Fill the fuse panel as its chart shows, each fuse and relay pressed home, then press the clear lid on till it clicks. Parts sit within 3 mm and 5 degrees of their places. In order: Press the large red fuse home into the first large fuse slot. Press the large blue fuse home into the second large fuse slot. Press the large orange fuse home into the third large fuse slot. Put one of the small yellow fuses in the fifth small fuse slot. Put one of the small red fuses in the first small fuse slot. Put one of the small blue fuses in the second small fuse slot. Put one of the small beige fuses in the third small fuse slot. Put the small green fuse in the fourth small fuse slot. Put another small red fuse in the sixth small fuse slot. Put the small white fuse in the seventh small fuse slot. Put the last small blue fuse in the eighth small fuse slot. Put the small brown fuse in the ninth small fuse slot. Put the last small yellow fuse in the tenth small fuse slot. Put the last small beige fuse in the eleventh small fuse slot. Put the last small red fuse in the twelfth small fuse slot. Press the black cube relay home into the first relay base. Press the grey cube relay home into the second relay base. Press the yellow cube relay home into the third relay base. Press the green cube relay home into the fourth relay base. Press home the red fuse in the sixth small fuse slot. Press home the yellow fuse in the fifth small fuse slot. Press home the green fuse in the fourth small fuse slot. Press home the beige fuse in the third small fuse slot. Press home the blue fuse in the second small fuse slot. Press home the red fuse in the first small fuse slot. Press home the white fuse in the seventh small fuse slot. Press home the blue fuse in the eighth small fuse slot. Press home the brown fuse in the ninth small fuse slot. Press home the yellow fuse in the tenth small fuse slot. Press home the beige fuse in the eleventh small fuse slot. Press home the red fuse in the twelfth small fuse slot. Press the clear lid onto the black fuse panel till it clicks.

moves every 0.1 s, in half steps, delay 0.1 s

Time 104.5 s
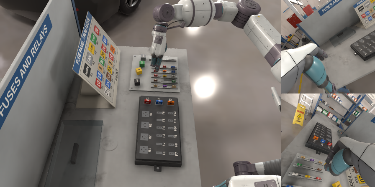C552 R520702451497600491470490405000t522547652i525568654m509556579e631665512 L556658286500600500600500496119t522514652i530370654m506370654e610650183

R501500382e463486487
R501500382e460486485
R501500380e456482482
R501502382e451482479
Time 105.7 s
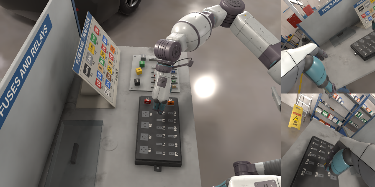C552 R520705388498600491470490405000t522547652i525568654m509556579e603656499 L556658286500600500600500496119t522514652i530370654m506370654e610651183

R499530494e498506500
R500518500e502498502
Re502500502
hold
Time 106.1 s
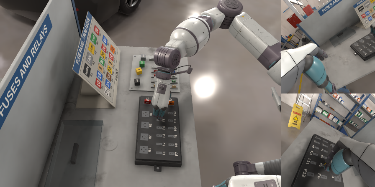C552 R520710387497599490470490405000t522547652i525568654m509556579e603657499 L556658286500600500600500496119t522514652i530370654m506370654e610651183

hold
hold
hold
R500502498
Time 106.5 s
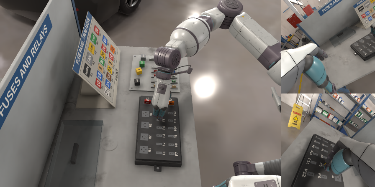C552 R520710387497599490470490405000t522547652i525568654m509556579e603657499 L556658286500600500600500496119t522514652i530370654m506370654e609651183

R501506496
R499510496
R500512498
hold
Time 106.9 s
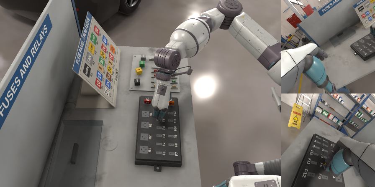C552 R520712387497599490470490405000t522547652i525568654m509556579e602657499 L556658286500600500600500496119t522514652i530370654m506370654e609651183

R500504502
hold
hold
R500502500
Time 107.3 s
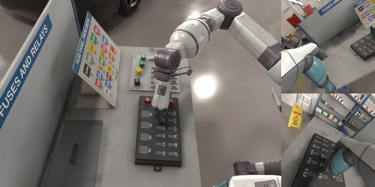C552 R520712387497599490470490405000t522547652i525568654m509556579e602658499 L556658286500600500600500496119t522514652i530370654m506370654e610651183

Rt502511497i501490497
Rt503514495i502486495
Rt503515495
R498504500504500499500i503486495
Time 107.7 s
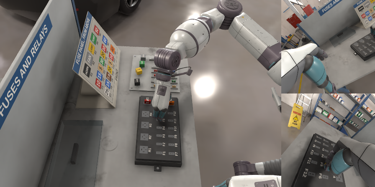C552 R520712387497599490470490405000t522548652i525568654m509556579e602658499 L556658286500600500600500496119t522514652i530370654m506370654e610651183

R498506500506500499500
R498508500508500498500
R498510500508500498500
R498510500506500499500
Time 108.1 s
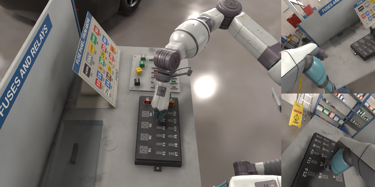C552 R520712387498600494470493405000t522548652i526568654m509556579e601657498 L556658286500600500600500496119t522514652i530370654m506370654e609651183

R498510502505500497500
R498510502
hold
hold
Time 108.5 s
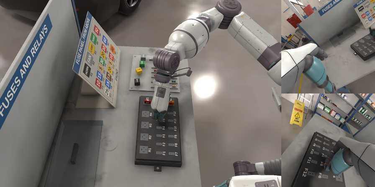C552 R519713387499600496470496405000t522548652i526568654m509556579e600655497 L556658286500600500600500496119t522514652i530370654m506370654e610651183

hold
Rt504522492i503478490
Rt504523491i503476489
R498518502t504524490
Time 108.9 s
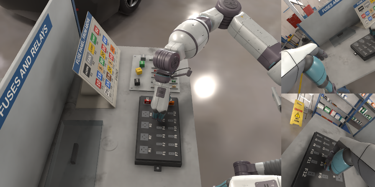C552 R520713387499600496470496405000t522549652i525568654m509556579e600655497 L556658286500600500600500496119t522514652i530370654m506370654e609651183

R499526504t505524490i505476489
hold
R497522505
Rt503524490
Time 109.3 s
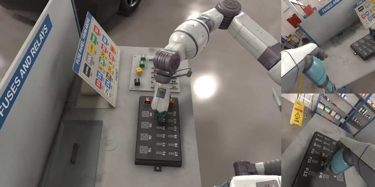C552 R520713387499600496470496405000t522549652i525568654m509556579e600656497 L557658286500600500600500496119t522514652i530370654m506370654e610651183

hold
hold
R496510503e502494502
R496504503
R496502503
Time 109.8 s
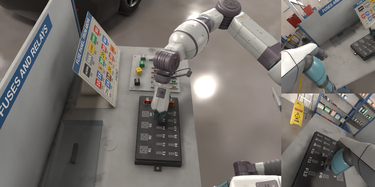C552 R520713387499600496470496405000t521549652i525568654m509556579e600656497 L557658286500600500600500496119t522514652i530370654m506370654e610651183

hold
hold
R498488502t503518493i504481492
R497474505t501506498i501494498
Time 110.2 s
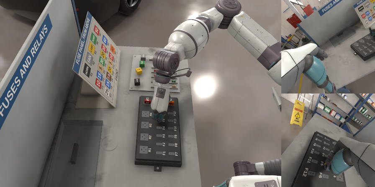C552 R519713387499600497470497405000t521549652i525568654m509556579e600655497 L556658286500600500600500496119t522514652i530370654m506370654e610650183

R496456513500502502500t500499500i499500500
R499448525500504502500i499502500
R501460547498506500500t500492501i498507501m500499506e532494516
R497476568498508500500t501493501i499506501m500499505e546502526
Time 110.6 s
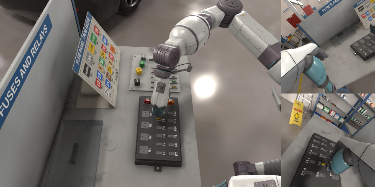C552 R519706389498600497469497405000t521549651i525567654m509556579e602654498 L556658286500600500600500496119t522514652i530370654m506370654e610650183

R496492591498510500500t500494501i499505501m500499509e560516535
R494498603498512500500t500497501m500500505e564524536
R494502611496512501500i500502500m500501505e566524534
R494502615498512500500m500500503
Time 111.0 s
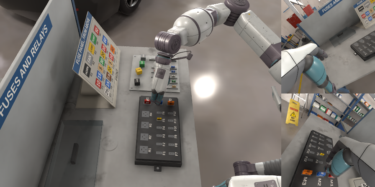C552 R518703408497600495462494408002t521542653i524574655m509554588e616657506 L556658286500600500600500496119t522514652i530370654m506370654e610651183

R494500615498514500500m500500503
R494502615498514500500m500499503
R494500615498514500500e557516519
R494500615498512500500
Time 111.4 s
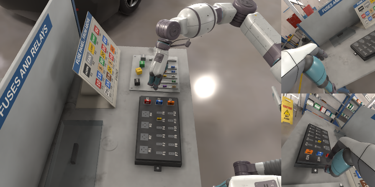C552 R517703431496600493454492412002t521542653i524575655m509554592e629663511 L556658286500600500600500496119t522514652i530370654m506370654e610651183

R494500613500512500500
R493504609500512500500
R494516593500512502500
R496532574498510502500
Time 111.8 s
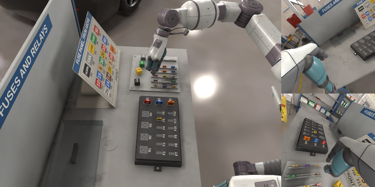C552 R517704451495600492448490415002t521542653i524575655m509554592e635665513 L556658286500600500600500496119t522514652i530370654m506370654e610651183

R498540543
R498538521
R499524504502500500500
R500510500
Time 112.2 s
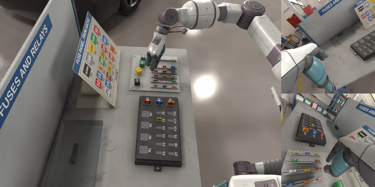C552 R516711462494599491444489418002t521542653i524575655m509554592e639669514 L556658286500600500600500496119t522514652i530370654m506370654e610651183

hold
hold
hold
R504504497500492500500
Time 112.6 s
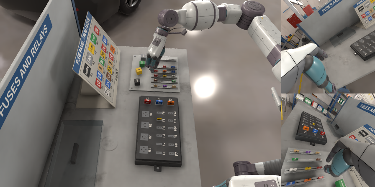C552 R516711462494599491444489418002t521542653i524575655m509554592e639669514 L556658286500600500600500496119t522514652i530370654m506370654e610651183

R505510497500484500500
R509516496500474500500e485494495
R513522495500468500500e479494496
R515524495500468498500e479496496
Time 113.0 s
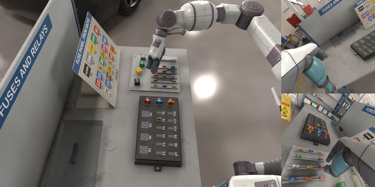C552 R518713461495599491455489411002t521542653i524575655m509554592e638668514 L556658286500600500600500496119t522514652i530370654m506370654e610650183

R513528495500472498500e479502496
R505530497500482498500e485502499
R502534500e490502500
R500522500
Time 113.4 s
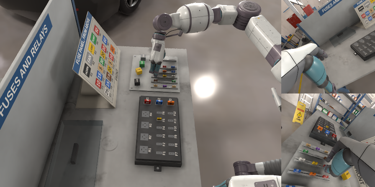C552 R520719460497599490470489405002t521542653i524575655m509554592e634668513 L556658286500600500600500496119t522514652i530370654m506370654e610650183

hold
hold
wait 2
Rt500503500i500498500
Rt500504500i500497500
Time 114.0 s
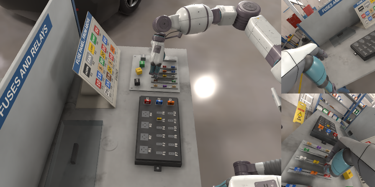C552 R520721460497599490470489405002t521542653i524575655m509554592e634668513 L556658286500600500600500496119t522514652i530370654m506370654e610651183

Rt500504500i500497500
Rt500504500i500496500
Rt500504500
Ri500496500
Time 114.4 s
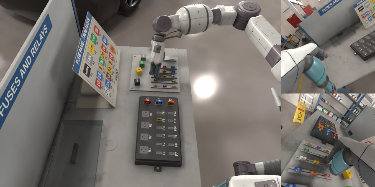C552 R520721460497599490470489405000t521547653i524571655m509554592e634668513 L556658286500600500600500496119t522514652i530370654m506370654e610651183

Rt500501500i500499500
Rt501504498i501496498m500500499
Rt501507497i501493497m500499496
Rt501508497i501492497
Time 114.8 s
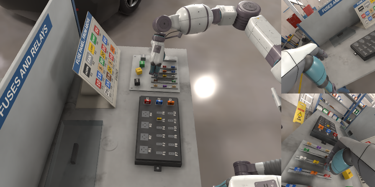C552 R520721460497599490470489405000t521547653i525570654m509554592e634668513 L556658286500600500600500496119t522514652i530370654m506370654e610651183

Rm500500496
Rm500500496
Rm500500496
Rm500500496
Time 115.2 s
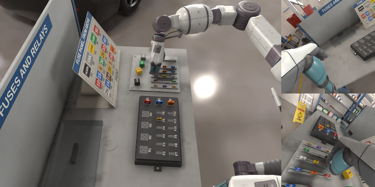C552 R520721460497599490470489405000t521548652i525569654m509553586e634668513 L556658286500600500600500496119t522514652i530370654m506370654e610651183

hold
Rm500500496
R500498502
R501494504
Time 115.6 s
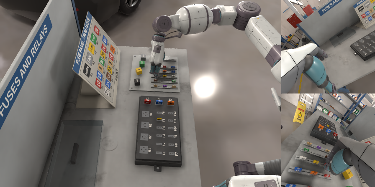C552 R520721460497599490470489405000t521548652i525569654m509554581e634668513 L556658286500600500600500496119t522514652i530370654m506370654e610651183

R501478504m500501498
R500460500
R499434496
R499420486m500502499
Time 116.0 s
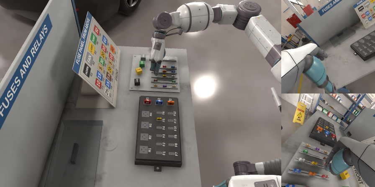C552 R520716461497599490470489405000t521548652i525569654m509554580e634668513 L556658286500600500600500496119t522514652i530370654m506370654e610651183

R498426462
R499448431e480476492
R499474404
R498490388
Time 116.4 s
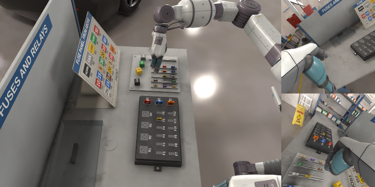C552 R520703451497599490470489405000t521548652i525569654m509556579e632665512 L556658286500600500600500496119t522514652i530370654m506370654e610651183

R499500382
R499500380e460484485
R499500380e456478482
R498500378498500502500e451478479
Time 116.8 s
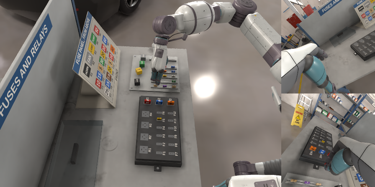C552 R519702425498600490470490405000t521548652i525569654m509556579e622660508 L556658286500600500600500496119t522514652i530370654m506370654e609651183

R498500378e446482476
R499500380e444478472
R499500380e441476469
R499498380e435472462
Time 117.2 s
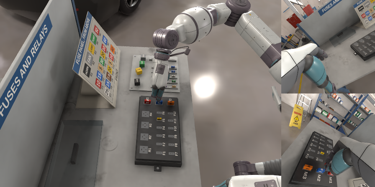C552 R519702404497600491470490405000t521548652i525569654m509556579e613657505 L556658286500600500600500496119t522514652i530370654m506370654e610651183

R501502380e432472456
R498500378e432474454
R498500378e428472447
R497500380e429468443
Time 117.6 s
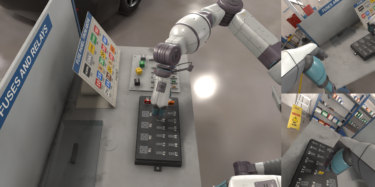C552 R518702379497600491470490405000t521548652i525569654m509556579e600651496 L556658286500600500600500496119t522514652i530370654m506370654e609651183

R498502386e433468440
R499502394e439470441
R499504413e451476449
R499506431e461482457
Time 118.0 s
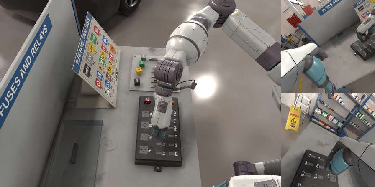C552 R518702357498600491470490405000t521548652i525569654m509556579e586644484 L556658286500600500600500496119t522514652i530370654m506370654e610651183

R498522451e472494471
R500536467
R501540484
R501530494
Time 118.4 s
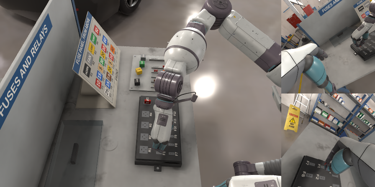C552 R517707348497600490470490405000t521548652i525569654m509556579e579642477 L556658286500600500600500496119t522514652i530370654m506370654e610651183

R500516500
hold
hold
hold
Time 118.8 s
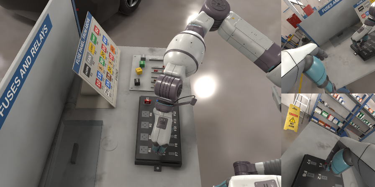C552 R517710348497599490470489405000t521548652i525569654m509556579e578644477 L556658286500600500600500496119t522514652i530370654m506370654e610651183

R500502502
R501504504
R501506504
R500506502
R500508500
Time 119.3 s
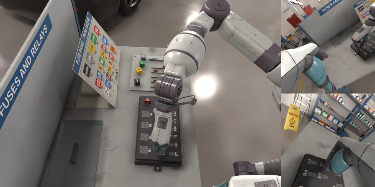C552 R517711348497599490470489405000t521548652i525569654m509556579e578644477 L556658286500600500600500496119t522514652i530370654m506370654e610651183

R500510500
R500508500
hold
hold
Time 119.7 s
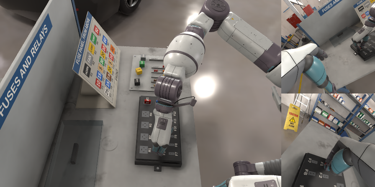C552 R517712348497599490470489405000t521548652i525569654m509556579e578645477 L556658286500600500600500496119t522514652i530370654m506370654e610651183

Rt502512496i502489496m500499501
Rt502516494i502485494
R500504500502500500500
R500506500506500499500t502516494m500500499
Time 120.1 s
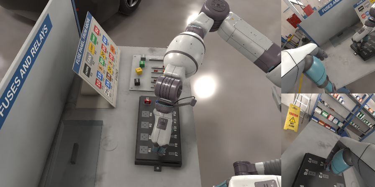C552 R518712348497599490470490405000t521549652i525568654m509555579e578645477 L556658286500600500600500496119t522514652i530370654m506370654e610651183

R498508498508500498500
R498510498508500498500e491486484
R498512500505500497500e493486487
R498512500505500497500e494490489
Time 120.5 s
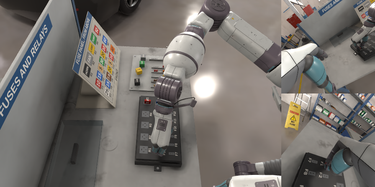C552 R517712348498600494470494405000t521549652i525568654m509555579e577642475 L556658286500600500600500496119t522514652i530370654m506370654e610651183

hold
hold
R498512502502500500500
hold
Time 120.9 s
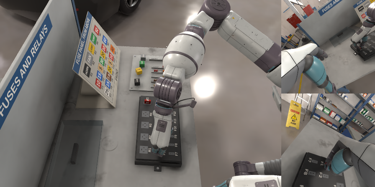C552 R517712348499600496470496405000t521550652i525569654m509555579e576642474 L556658286500600500600500496119t522514652i530370654m506370654e610651183

hold
R498510502498500500500t502512496i502487495
R498506502494500501500t502510497i502489496
R500504502492500502500t502509498i502490497
